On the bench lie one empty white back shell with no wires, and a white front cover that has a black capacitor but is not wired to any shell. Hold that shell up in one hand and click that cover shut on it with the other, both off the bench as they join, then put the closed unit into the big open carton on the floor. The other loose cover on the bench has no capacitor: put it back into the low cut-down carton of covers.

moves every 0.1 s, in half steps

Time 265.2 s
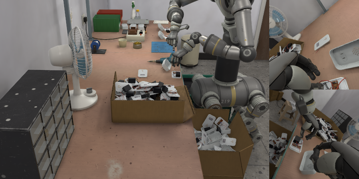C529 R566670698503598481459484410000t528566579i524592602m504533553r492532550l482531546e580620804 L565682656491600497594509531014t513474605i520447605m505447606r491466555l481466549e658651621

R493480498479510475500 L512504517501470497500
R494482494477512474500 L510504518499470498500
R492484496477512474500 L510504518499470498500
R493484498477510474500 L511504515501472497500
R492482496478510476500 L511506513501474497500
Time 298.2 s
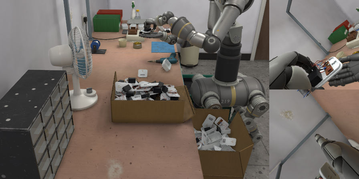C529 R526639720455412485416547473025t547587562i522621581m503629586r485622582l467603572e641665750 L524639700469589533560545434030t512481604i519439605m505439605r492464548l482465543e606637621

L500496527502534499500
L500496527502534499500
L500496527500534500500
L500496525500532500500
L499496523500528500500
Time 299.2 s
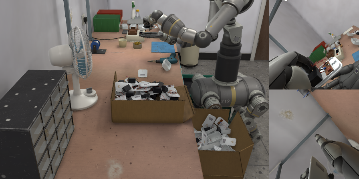C529 R526639720455412485416547473025t547587562i522621581m503629586r485622582l467603572e641665750 L524638710485589543528545416030t512481604i519439605m505439605r492464548l482465543e595632627

R499502498501500497500 L495506497500496500500
R499502496504500494500 L492514496500492500500
R497502497508500493500 L487522494500488500500
R497504497508500493500e498502520 L485528492498486501500
R497504497508500493500 L486530494497488499500
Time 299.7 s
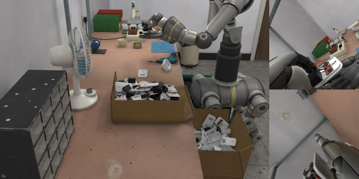C529 R525640719451415480419553476025t547587562i522621581m503629586r485622582l467603572e641666752 L521643709482589541536545418030t512481604i519439605m505439605r492464548l482465543e596633627

R497502499509500495500 L490526495500490500500
L495520497
R499500498 L497516499
L500512500
L501508502
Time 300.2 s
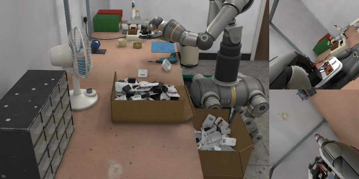C529 R524640719449417477419555478025t547587562i522621581m503629586r485622582l467603572e641666754 L520648708480589540539545420030t512481604i519439605m505439605r492464548l482465543e598635628

hold
L500500500
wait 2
L500502500
L499506498
L499510498
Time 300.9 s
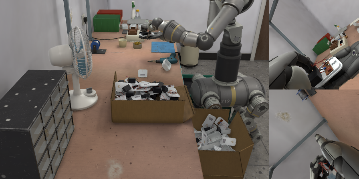C529 R524640719449417477419555478025t547587562i522621581m503629586r485622582l467603572e641666754 L520649708480589540539545420030t512481604i519439605m505439605r492464548l482465543e598636628

L500512500
L500512500
L500510500
hold
L500504500
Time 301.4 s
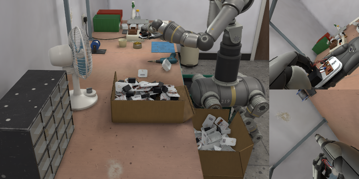C529 R524640719449417477419555478025t547587562i522621581m503629586r485622582l467603572e641666754 L520652708480589540539545420030t512481604i519439605m505439605r492464548l482465543e599637628

hold
hold
hold
L498500501
L498502501
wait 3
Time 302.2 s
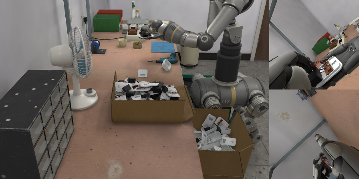C529 R524641719449417477419555478025t547587562i522621581m503629585r485622582l467603572e641666754 L520652708480589540539545420030t512481604i519439605m505439605r492464548l482465543e599637629

Lt500496500i500502500m500502500
Lt501500500i500501500m500501500
Lt500501500i500499500m500499500
hold
Lt500501500i500498500m500499500
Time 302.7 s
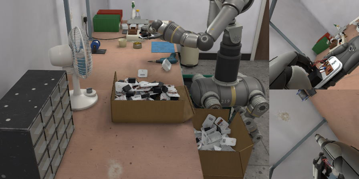C529 R524640719449417477419555478025t547587562i522621581m503629585r485622582l467603572e641666754 L520652708480589540539545420033t513483605i519438605m505438605r492464548l482465543e599637628

Li500498500m500498500
Lt500505500i500494500m500495500
Lt500505500i500493500m500495500r500501504l500502502
Li500495500r500501503l500501504
Li500499500
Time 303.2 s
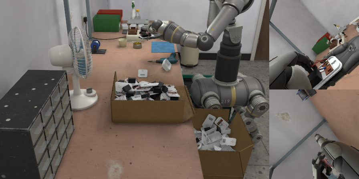C529 R524640719449417477419555478025t547587562i522621581m503629585r485622582l467603572e641666754 L520652708480589540539545420043t512488605i520431605m505433605r492465550l482467546e599637629

Lt500501500i500501500r500502503l500500502
Lt500501500r500502503l500500501
Ll500500501
Lr500500502l500500501
Ll501501502
Ll501501502
Lr500499501l500500501
Ll500500501
L497500499
L496496495
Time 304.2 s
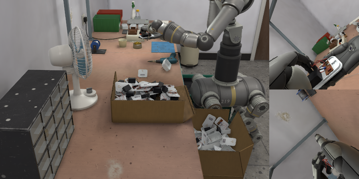C529 R524640719449417477419555478025t547587562i522621581m503629585r485622582l467603572e641666754 L519652708480589540539545420044t512489605i519432605m505433605r492466555l482467550e599637629

L493492492
L493484490
L493476492499500498500
L494468494495502497500t500504500i500497500m500496500
L496462495491506497500t500507500i500494500m500493500
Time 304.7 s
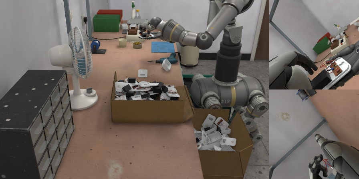C529 R524640719449417477419555478025t547587562i522621581m503629585r485622582l467603572e641666754 L518647706481590539539543419045t512489605i520431605m505432605r492466555l482467550e597634628

L499462498486510496500t500508500i500492500m500492500
L502462499481516493500
L504462501478518490500
L506464500476516491500
L506470498479514492500
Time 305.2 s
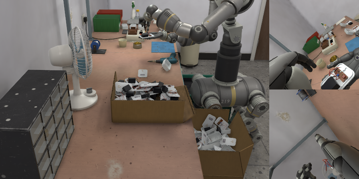C529 R524640719449417477419555478025t547587562i522621581m503629585r485622582l467603572e641666754 L519637705492597524529525408061t512497605i520424605m505424605r492466555l482467550e587623629

L502478499486510494500
L500488500492506496500
hold
hold
hold
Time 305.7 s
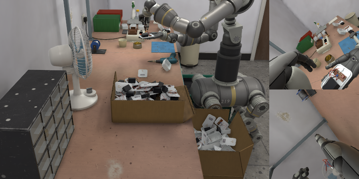C529 R524640719449417477419555478025t547587562i522621581m503629585r485622582l467603572e641666754 L519634705496598517525518405061t512497605i520424605m505424605r492466555l482467550e584619631

L499506496500492500500
L496512493501484502500
L493518490503476501500
L489520487503468501500
L489524485503464501500
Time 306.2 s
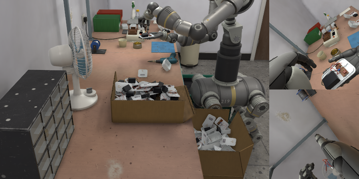C529 R524640719449417477419555478025t547587562i522621581m503629585r485622582l467603572e641666754 L517638702491598517545519413061t512497605i520424605m505424605r492466555l482467550e587622628

L489524485503464501500e519510479
L489524485503466501500
L489524485501468502500
L492528488500474500500
L495530491500484500500
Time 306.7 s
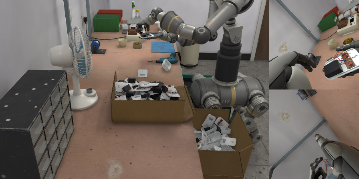C529 R525640719449417477419555478025t547587562i522621581m503629585r485622582l467603572e641666754 L514645698486598515567520429061t512497605i520424605m505424605r492466555l482467550e592625624

L496532495500492500500
L499532496
L504522501
L509512503
L512504505
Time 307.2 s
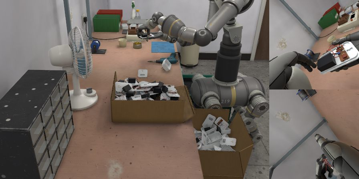C529 R524640719449417477419555478025t547587562i522621581m503629585r485622582l467603572e641666754 L515651698486598515569520431061t512497605i520424605m505424605r492466555l482467550e594628624

L512502505
L512502505
L512502505
L509500503
L506498504i501501500
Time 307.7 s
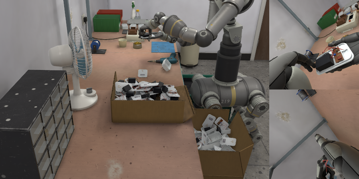C529 R525640719449417477419555478025t547587562i522621581m503629585r485622582l467603572e641666754 L518651699485598514569520431061t512497605i519423605m505424605r492466555l482467550e595629624

hold
hold
hold
L497500499t500504500i501497501m500496500
L494500496t500507500i501492500m500493500
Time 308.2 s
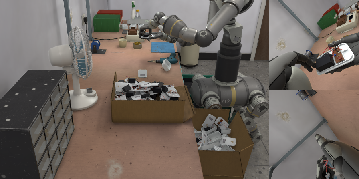C529 R525640719449417477419555478025t547587562i522621581m503629585r485622582l467603572e641666754 L518651699486598514569520431065t512500605i520422606m505422606r492466555l482467550e595629624

L489496493t500508500i500491500m500492500
L484490490
L483484487500496500500i499499500
L484478484500492500500
L488470483499484498500
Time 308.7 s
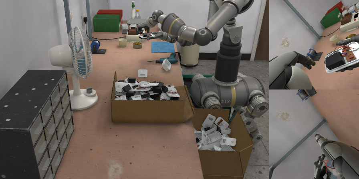C529 R524640719449417477419555478025t547587562i522621581m503629585r485622582l467603572e641666754 L514647695485598514572520434078t512506604i520415606m505415606r492466555l482467550e594627624

L493466483497476499500
L495468485497472499500
L496472487499472496500
L497478490499478498500
L498484494497486499500
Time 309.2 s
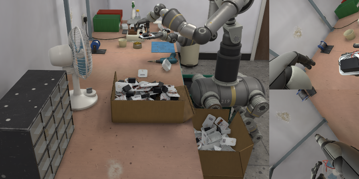C529 R524640719449417477419555478025t547587562i522621581m503629585r485622582l467603572e641666754 L513640692485598509586518452079t512506604i520415606m505415606r492466555l482467550e592625624

hold
L500498500500498500500
hold
hold
L510508493t500504499i500496499m500496500
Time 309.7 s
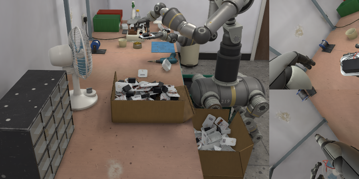C529 R524640719449417477419555478025t547587562i522621581m503629585r485622582l467603572e641666754 L513639691485598508587517454079t512506604i520415606m505415606r492466555l482467550e592625624

L522516483500498500500m500495500
L534526468501494502500
L545536458501490504500
L556546457501490502500
L557550461501490502500
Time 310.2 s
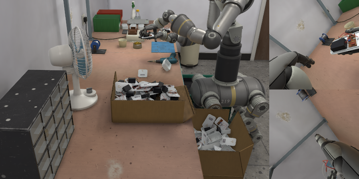C529 R524640719449417477419555478025t547587562i522621581m503629585r485622582l467603572e641666754 L525649682482598507590519460081t512510603i520411604m505411606r492466555l482467550e604629615

L554558472501490502500
L553564483501490502500
L554570491501490502500
L553572494501492504500
L553572496503492503500e559522494
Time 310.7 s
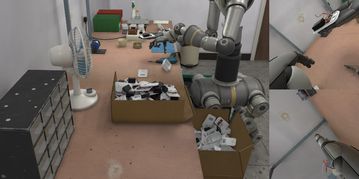C529 R524640719449417477419555478025t547587562i522621581m503629585r485622582l467603572e641666754 L539667678479597507592522468081t512510603i520411604m505411606r492466555l482467550e622636609

L553572496501490502500e556520497
L551568496501490502500
L547562497501492502500
L535548497501494502500
L520532498500496500500
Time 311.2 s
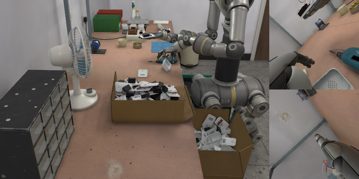C529 R525640719449417477419555478025t547587562i522621581m503629585r485622582l467603572e641666754 L551683677477597506594524476081t512510603i520411604m505411606r492466555l482467550e636641610

L510516499500498500500
hold
hold
hold
L502508499499500496500
L504516499498500492500
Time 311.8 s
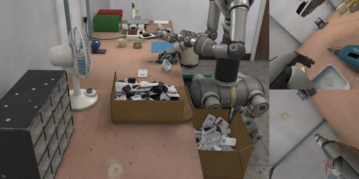C529 R525640719449417477419555478025t547587562i522621581m503629585r485622582l467603572e641666754 L552685677478597506594523476081t512510603i520411604m505411606r492466555l482467550e638642610

L506524498497500490500
L510526499496500489500
L516520497497500490500
L517510495
L519502494
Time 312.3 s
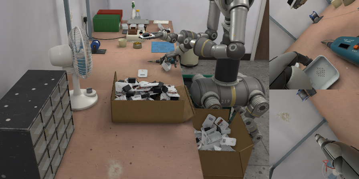C529 R524640719449417477419555478025t547587562i522621581m503629585r485622582l467603572e641666754 L556691676485599503596515476081t512510603i520411604m505411606r492466555l482467550e638642610

L518494496501500502500
L518492496501500504500
L517492495502500506500
L517494495
L518494496501500504500
